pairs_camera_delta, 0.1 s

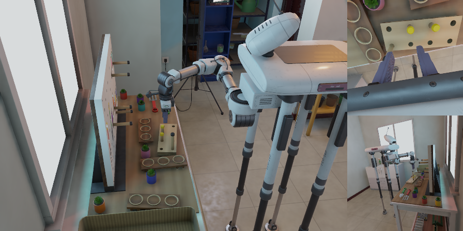R -45 13 1640, -4 83 55, -12 -55 83, 42. Base. Camera 1116, 0 -83 -55

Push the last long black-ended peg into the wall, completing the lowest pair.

position x=+15 y=+21 z=-21 rotation rx=+0.9 ry=+5.1 rz=-7.7 | base forward=+0 left=+0 turn_left=+0.0
